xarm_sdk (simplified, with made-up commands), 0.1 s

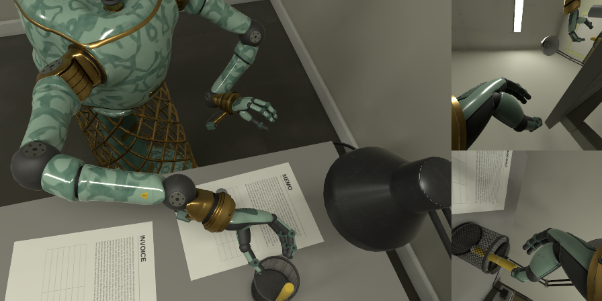R 580 -250 903, 73 -39 -56, 47 88 0, 41, tips 12 13 105, 18 66 105, 4 66 106. L 397 109 759, 96 -8 -26, -26 2 -97, 40, tips 13 -13 104, 18 -65 105, 4 -66 105. Camera 602 -443 1505, -29 47 -84, 85 53 0
right.set_servo_cartesian([579.5, -250.1, 902.8, 179.6, 55.7, 151.5])
right.set_gripper_position(428)
right.move_thumb(12.5, 12.8, 104.7)
right.move_index(17.7, 66.2, 105.4)
right.move_middle(3.7, 65.8, 105.8)
left.set_servo_cartesian([397.0, 108.6, 758.9, -105.0, 0.2, -94.8])
left.set_gripper_position(419)
left.move_thumb(12.7, -13.2, 104.4)
left.move_index(17.7, -65.3, 105.5)
left.move_middle(3.6, -65.8, 105.1)

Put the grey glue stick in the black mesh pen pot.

right.set_servo_cartesian([537.4, -228.4, 909.7, 180.4, 48.4, 154.5])
right.set_gripper_position(434)
right.move_thumb(12.6, 12.3, 104.7)
right.move_index(17.7, 66.4, 105.3)
right.move_middle(3.7, 66.7, 104.8)
left.set_servo_cartesian([397.3, 108.6, 758.7, -105.0, 0.2, -94.8])
left.set_gripper_position(418)
left.move_thumb(13.0, -13.4, 104.4)
left.move_index(17.7, -65.4, 105.5)
left.move_middle(3.6, -65.9, 105.2)
